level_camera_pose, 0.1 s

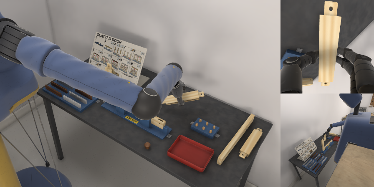R 252 1215 1425, 33 85 40, -4 -41 91, 42, tips 0 -31 176, 15 34 178, -15 34 178. Base. Camera 1331, 0 64 77, 100 0 0
R563804606533585540496459591042t500500500i500500500m500500500 B500500500

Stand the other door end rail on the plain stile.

R558799600539576552519438576027t500525491i500479494m500478494
